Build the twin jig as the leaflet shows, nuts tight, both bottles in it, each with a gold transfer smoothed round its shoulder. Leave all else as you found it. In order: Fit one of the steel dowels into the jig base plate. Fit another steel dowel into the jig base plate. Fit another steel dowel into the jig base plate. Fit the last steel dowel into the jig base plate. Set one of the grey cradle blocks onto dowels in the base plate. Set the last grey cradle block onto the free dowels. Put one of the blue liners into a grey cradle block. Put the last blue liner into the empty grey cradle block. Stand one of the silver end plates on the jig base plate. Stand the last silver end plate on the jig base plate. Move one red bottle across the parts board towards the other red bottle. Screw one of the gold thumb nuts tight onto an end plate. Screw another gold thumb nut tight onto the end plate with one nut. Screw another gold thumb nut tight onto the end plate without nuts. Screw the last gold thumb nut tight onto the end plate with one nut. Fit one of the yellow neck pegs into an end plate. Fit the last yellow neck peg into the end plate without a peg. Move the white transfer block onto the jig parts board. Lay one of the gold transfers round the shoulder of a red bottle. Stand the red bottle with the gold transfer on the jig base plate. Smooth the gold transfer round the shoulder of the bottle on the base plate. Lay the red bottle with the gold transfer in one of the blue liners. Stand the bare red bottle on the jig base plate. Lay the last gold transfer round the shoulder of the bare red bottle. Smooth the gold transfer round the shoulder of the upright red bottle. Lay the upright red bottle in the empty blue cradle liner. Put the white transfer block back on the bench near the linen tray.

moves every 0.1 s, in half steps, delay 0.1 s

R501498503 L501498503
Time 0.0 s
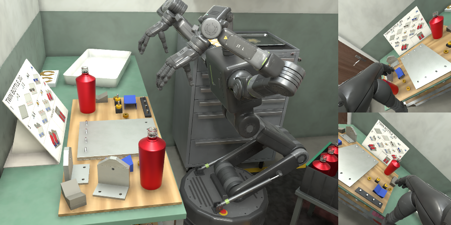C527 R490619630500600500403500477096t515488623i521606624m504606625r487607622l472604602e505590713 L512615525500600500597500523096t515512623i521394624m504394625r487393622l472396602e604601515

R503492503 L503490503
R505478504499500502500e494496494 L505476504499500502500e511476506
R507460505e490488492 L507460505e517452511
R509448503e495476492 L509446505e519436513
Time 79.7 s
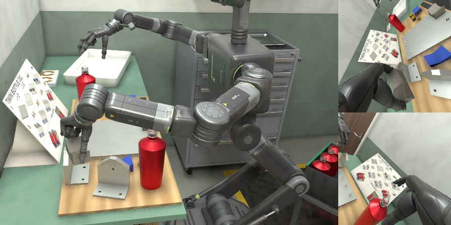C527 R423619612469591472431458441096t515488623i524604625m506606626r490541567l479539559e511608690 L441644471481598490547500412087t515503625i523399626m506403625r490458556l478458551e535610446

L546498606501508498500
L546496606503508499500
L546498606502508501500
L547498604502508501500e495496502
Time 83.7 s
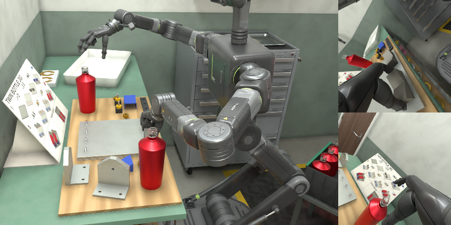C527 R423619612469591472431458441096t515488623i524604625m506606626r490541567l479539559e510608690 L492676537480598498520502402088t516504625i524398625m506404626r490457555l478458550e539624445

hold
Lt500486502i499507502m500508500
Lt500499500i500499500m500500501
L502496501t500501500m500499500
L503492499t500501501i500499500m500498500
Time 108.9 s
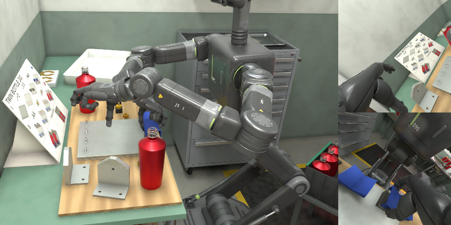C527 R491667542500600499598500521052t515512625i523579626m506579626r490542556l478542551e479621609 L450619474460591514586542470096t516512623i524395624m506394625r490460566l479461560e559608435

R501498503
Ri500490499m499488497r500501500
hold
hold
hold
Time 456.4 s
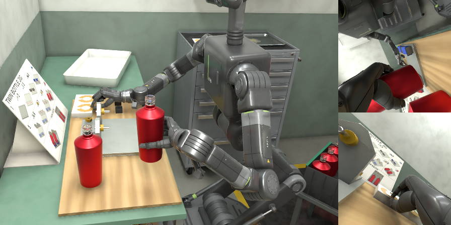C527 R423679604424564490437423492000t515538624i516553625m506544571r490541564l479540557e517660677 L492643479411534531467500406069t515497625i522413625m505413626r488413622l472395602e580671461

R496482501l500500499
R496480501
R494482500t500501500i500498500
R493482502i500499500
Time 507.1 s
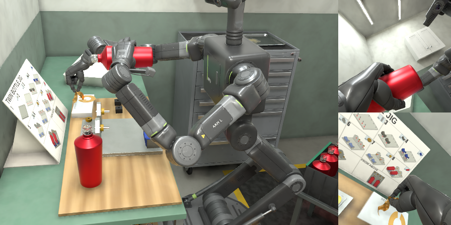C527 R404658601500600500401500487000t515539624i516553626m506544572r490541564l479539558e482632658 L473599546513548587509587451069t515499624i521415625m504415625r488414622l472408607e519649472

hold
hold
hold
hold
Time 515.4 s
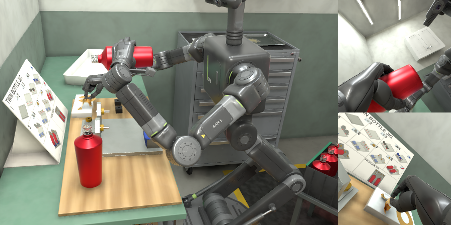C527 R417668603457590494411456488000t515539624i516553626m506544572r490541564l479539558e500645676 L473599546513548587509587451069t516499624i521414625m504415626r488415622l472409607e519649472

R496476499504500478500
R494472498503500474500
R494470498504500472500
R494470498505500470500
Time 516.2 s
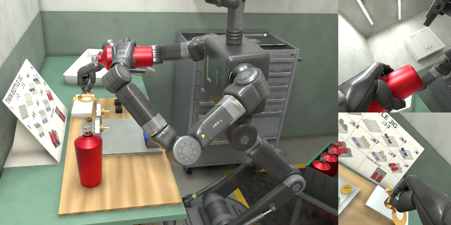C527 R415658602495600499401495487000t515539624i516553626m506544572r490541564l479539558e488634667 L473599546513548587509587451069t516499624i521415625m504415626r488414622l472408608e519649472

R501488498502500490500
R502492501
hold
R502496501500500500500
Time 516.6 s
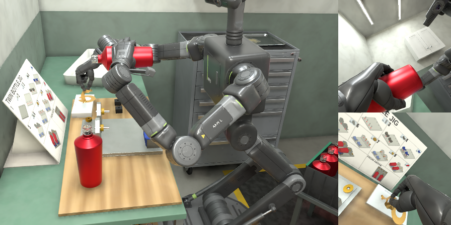C527 R415657602499600500401499487000t515539624i516553626m506544572r490541564l479539558e486633665 L473599546513548587509587451069t516499624i521415625m504415626r488414622l472408608e519649472

hold
hold
hold
hold
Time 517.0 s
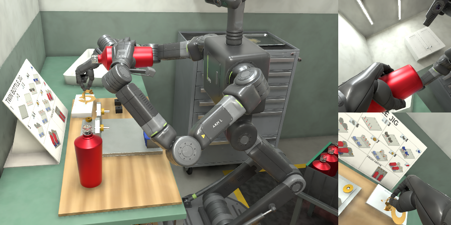C527 R415657602500600500401500487000t515539624i516553626m506544572r490541564l479539558e486633665 L473599546513548587509587451069t516499624i521415625m504415626r488414622l472408608e519649472

hold
hold
L507500492497498508500
L511506483493496514500
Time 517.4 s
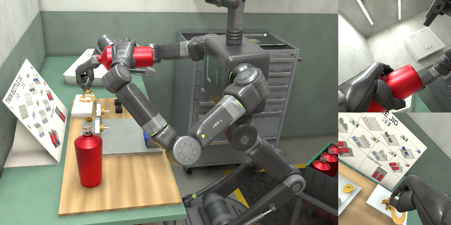C527 R415657602500600500401500487000t515539624i516553626m506544572r490541564l479539558e486633665 L474599546511549587508586450069t516499624i521415625m504415626r488414622l472408608e520649472

L515518469488492521500
L520532463484490526500
L521542459481488529500
L521542459480488531500
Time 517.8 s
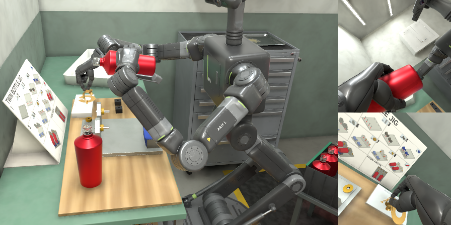C527 R415657602500600500401500487000t515539624i516553626m506544572r490541564l479539558e486633665 L476607539496558581497581441069t516499624i521415625m504415626r488414622l472408608e526651466

L521542461480488531500
L521544459480488533500e551510465
L521544459482490532500e555512467
L521544461480490531500
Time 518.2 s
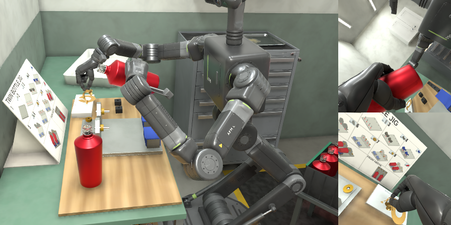C527 R415657602500600500401500487000t515539624i516553626m506544572r490541564l479539558e486633665 L479617530475566571485570430069t516499624i521414625m504415626r488414622l472408608e537654459

L523544461480488531500
L523544461480488531500
L523544461480488531500
L520544463480488531500
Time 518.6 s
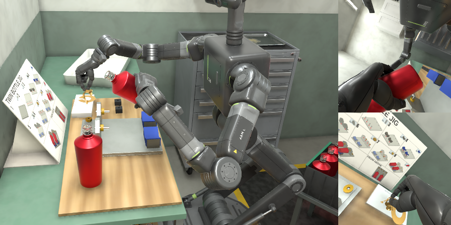C527 R415657602500600500401500487000t515539624i516553626m506544572r490541564l479539558e486633665 L483628521454567558478555420069t516499624i521414625m504415626r488414622l472408608e551657454

L520546463480488531500
L520546463480490531500
L523548461480490531500
L522546463480488531500
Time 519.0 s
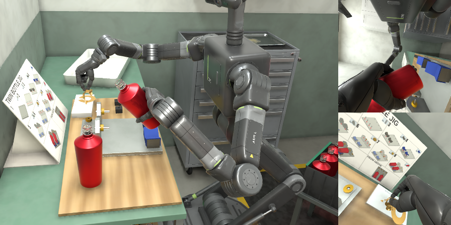C527 R415657602500600500401500487000t515539624i516553626m506544572r490541564l479539558e486633665 L486638512435561545474537411069t516499624i521414625m504415626r488414622l472408607e567662453

L520548463480488531500
L520548463480488531500
L520548463481488529500
L519548464481488529500
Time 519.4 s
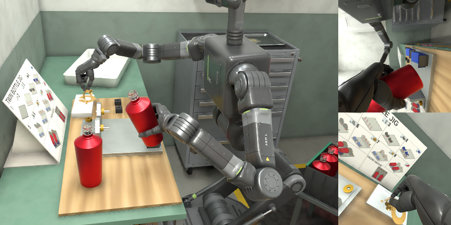C527 R415657602500600500401500487000t515539624i516553626m506544572r490541564l479539558e486633665 L489649503418549530476519405069t516499624i521414625m505415626r488414622l472408607e584668458

L517548464480488531500
L517550464480490531500
L515552469484490526500
L513552477489492519500
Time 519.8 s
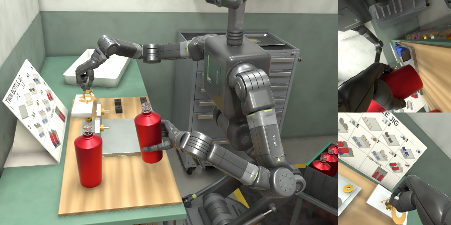C527 R415657602500600500401500487000t515539624i516553626m506544572r490541564l479539558e486633665 L492660495407533518482502402069t516498624i521414625m505414626r488414622l473408607e598674470

L507544488492496510500
L503534497
L501520503
L501508503
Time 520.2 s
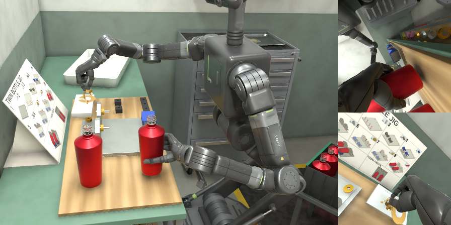C527 R415657602500600500401500487000t515539624i516553626m506544572r490541564l479539558e486633665 L493668493406530515484498401069t516498624i521414625m505414626r488414622l473408607e602677476

hold
R502498501 L502496501501500498500
Re499492502
hold
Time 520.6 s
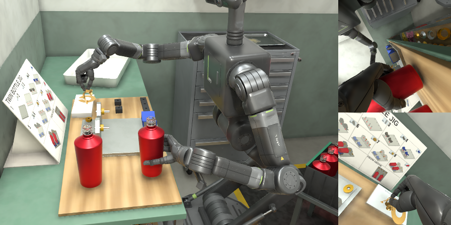C527 R415657602500600500401500487000t515539624i516553626m506544572r490541564l479539558e486633665 L493669493406530515484499401069t516498624i521414625m505414626r488414622l473408607e602677476

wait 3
L502496501
hold
L501496503
hold
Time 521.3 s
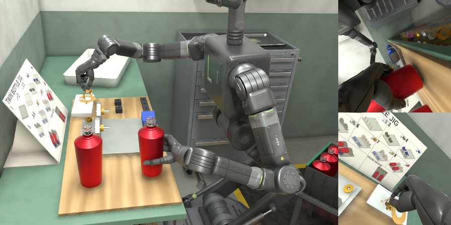C527 R415657602500600500401500487000t515539624i516553626m506544572r490541564l479539558e486632665 L493669494406530515484499401069t516498624i521414625m505414626r488414622l473408607e602676476

L499496502
hold
hold
hold
L502500501
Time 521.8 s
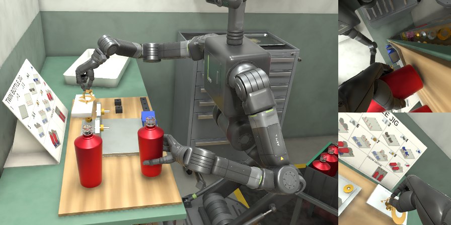C527 R415657602500600500401500487000t515539624i516553626m506544572r490541564l479539558e486632665 L492669494406530515484499401069t516498624i521414625m505414626r488414622l473408607e602677476

L502506501
L504510501
L504508501
L501502503
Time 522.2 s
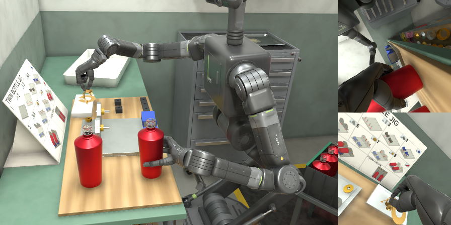C527 R415657602500600500401500487000t515539624i516553626m506544572r490541564l479539558e486632665 L492671494406530515484499401069t516498624i521414625m505414626r488414622l473407607e603677477

Ll499502501
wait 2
L500502500t499468498i500515499m500508499r500504500l500502501
Lt501500500i500501500m500501500r500501500l500501500
L503502499t500501500i500499500m500499500r500499500l501500500
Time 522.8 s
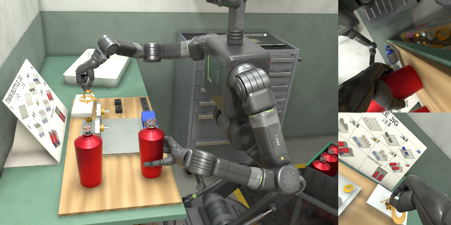C527 R415657602499600500401499487000t515539624i516553626m506544572r490541564l479539558e486632665 L493671494406530515484498401070t515499624i521414625m504414626r488414622l472405607e603677477

L503500499t500501500i500498500m500498500r500498500
Li500498500m500498500r500497500l500498500
L505496498t500501500i500498500m500497500r500497500l500501501
L518492496t500506500i500491500m500490500r500490500l500496498
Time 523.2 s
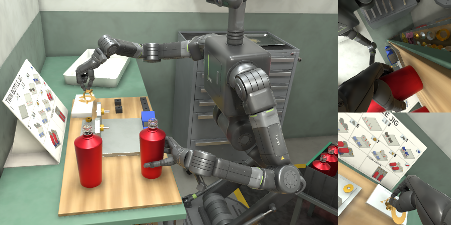C527 R415657602500600500401500487000t515539624i516553626m506544572r490541564l479539558e486632665 L493671494406530515484498401076t515503624i521412625m504412626r488411622l473403606e604677477

L536486494t500511499i500489501m500485500r500486500l499492496
L552478491t500510498i500486499m500485499l500492495
L560474492t500504499r500491499l499493496
L553478494l499497498
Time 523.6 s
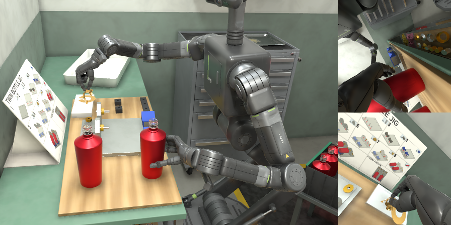C527 R415657602500600500401500487000t515539624i516553626m506544572r490541564l479539558e486632665 L502668492406530515484498401096t515513623i521397625m504396625r488397622l473397603e612674479

L538484495m500499500l499498499
L520492497
hold
hold
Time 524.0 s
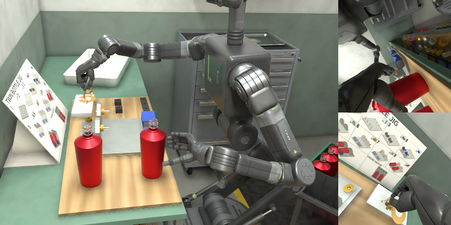C527 R415656602499600500401499487000t515539624i516553626m506544572r490541564l479539558e486632665 L509665491406530515484498401096t515513623i521395624m504394625r488394621l472396602e616672481

hold
Lt500499500
hold
L498498499
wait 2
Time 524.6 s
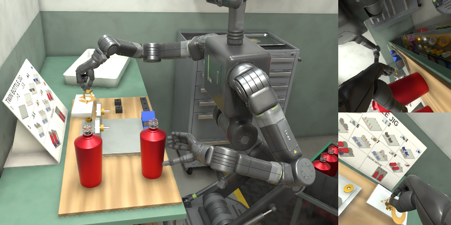C527 R415657602499600500401499487000t515539624i516553626m506544572r490541564l479539558e486632665 L508665491406530515484498401096t515512623i521395624m504394625r488394621l472395602e616673481

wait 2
Lm500502500
Li498499499m500520499r500510502l500503501
Li496499499m500544486r500537496l502524507
Li495499499m501554462r501561471l505554496
Lm502539457r502552447l507560468
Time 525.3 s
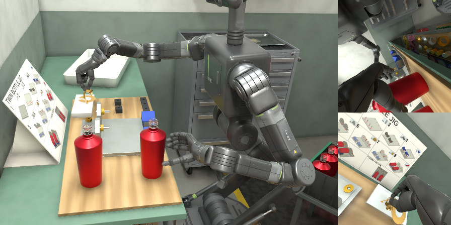C527 R415657602499600500401499487000t515539624i516553626m506544572r490541564l479539558e486632665 L508665491406530515484498401078t515512623i517398625m504440609r488435615l474425608e616673481

Lm502516470r502525452l505536452
Lm501504488r500504475l502510467
Lm500501493r500500494l500499485
Lr500500498
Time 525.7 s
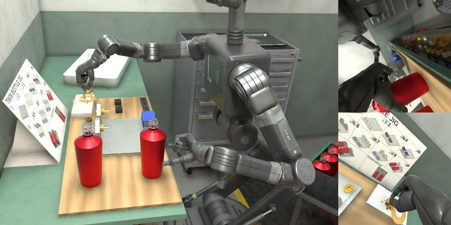C527 R415657602499600500401499487000t515539624i516553626m506544572r490541564l479539558e486632665 L508665491406530515484498401070t515512623i516397625m506456578r489460567l479461563e616673481

R500498500 Lt500494502i500502501
R500486500 L503482499504502499500t500486502i500507501l500500499
R501472498 L507460498512508496500t500483501i500512500
R502458494 L511436498522514493500i500511500
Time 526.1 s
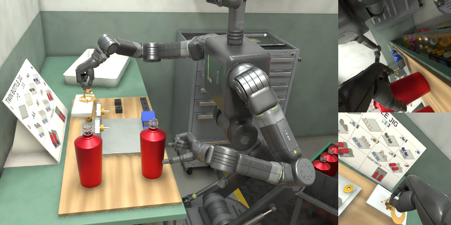C527 R415654602499600500401499487000t515539624i516553626m506544572r490541564l479539558e486631665 L509661491407531519481503402053t515499625i516406626m506457575r490460566l478461560e615672479

R503450492 L515418495528516493500t500490500i500510500e477480447
R501444492 L515408495531518492500t500489500i500512500e473478445
R503438492 L515404495531520490500t500486500i500511500e468478448
R507436488500498500500 L517404495533520491500t500489500i500511500e467478452
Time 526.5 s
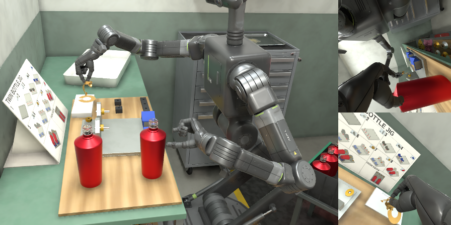C527 R416642600499600500401499487000t515539624i516553626m506544572r490541564l479539558e483626662 L513643491413531537469525408031t515485624i516420626m506457575r490460566l478461560e609667467

R511440483499496502500 L514406497533518491500t500491500i500512500e470478455
R515444476499494504500 L497410514533514486500t500498500i500506500e463474455
R517444472498494506500 L473416533530510481500t501484496i501518495m500500498r500499498l501499498e458468451
R520448469498492506500 L449432554527504478500t500499500i499503500m501500500r500499500l501500500e451460446
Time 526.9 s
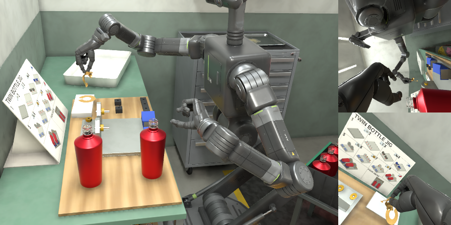C527 R419630595497600499401497483000t515539624i516553626m506544572r490541564l479539558e480621659 L512624494421529553464548420015t515475624i516433625m506457574r490460566l479461560e602661457

R523452466498492506500 L433444567524500475500t500499500i500501500e447452442
R526454465498490506500 L427450573522496474500t502482494i503517494m500500499r500500499l500500499e429458451
R526456463497490508500 L424450575522496474500t500501500i499500500m499500500r500500501l500500499e416456455
R526456465499490508500 L427450571522496476500t499505502i498493502l500500501e409462465
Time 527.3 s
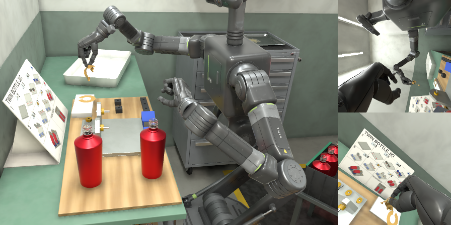C527 R423621587492600498403492477000t515539624i516553626m506544572r490541564l479539558e478617655 L497613509427535558476567430000t516463621i517446622m506457573r490460565l479461559e587651445

R524456464499490508500 L428452570520494475500m500500501r500500501l500500501e403466475
R524456464498490506500 L427452571520494475500e390478492
R526458465498490506500 L427450573522496474500t500501500e382480502
R524460468498492506500 L426452575520498473500e381466506
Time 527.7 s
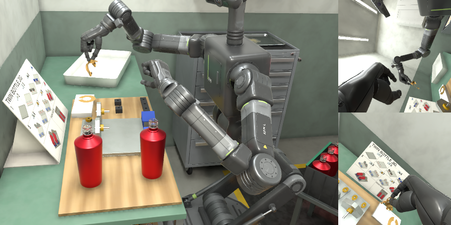C527 R428612579487599496406487470000t515539624i516553626m506544572r490541564l479539558e476613650 L482604523432540562492580440014t515474625i515433626m506457574r490460566l479461560e564645443

R521466471498492506500 L423456576517498472500
R516470478498494506500 L423470572506502470500
R514478486499496504500 L425492566496508471500
R510484491 L428508559487512472500
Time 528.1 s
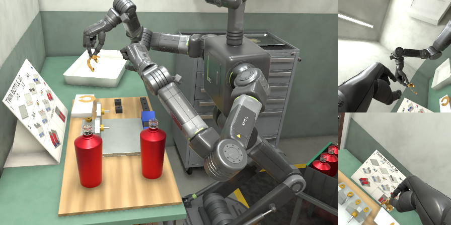C527 R431606574484599495408483466000t515539624i516553626m506544572r490541564l479539558e475610647 L466599537444550566509583444014t515474624i515433626m506457574r490460566l479461560e541634446

R506492496 L432518552481514472500
R504496499500498500500 L435522549479514471500
L436524547479516471500
L438522548478516473500e422458563
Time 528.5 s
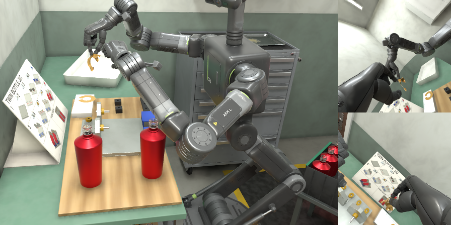C527 R432605573484598494408483465000t515539624i516553626m506544572r490541564l479539558e475610646 L452604547464569563519571432014t515474624i515433626m506457574r490460566l479461560e522628457

L441522546479516475500e429454566
L455516537484512479500e445462559
L470510525488508485500
L484504514493504491500
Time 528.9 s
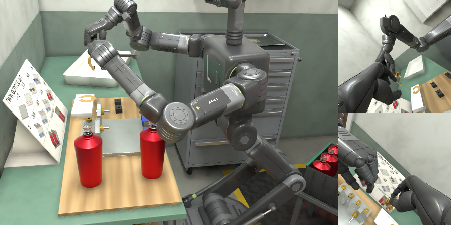C527 R432605574484599494408483465000t515539624i516553626m506544572r490541564l479539558e475609646 L443608555483581556522559422014t515474624i515433626m506457574r490460566l479461560e510620469

L494502506
L497500501498500499500
hold
hold
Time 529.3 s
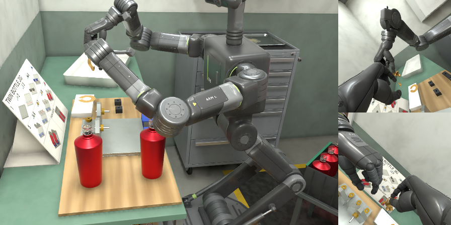C527 R432605573484598494408483465000t515539624i516553626m506544572r490541564l479539558e475609646 L441609556485582555522557421014t515474624i515433626m506457574r490460566l479461560e508619471

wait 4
L504498499
hold
hold
R503498499496502499500 L503496499504494495500t500498500i500502500
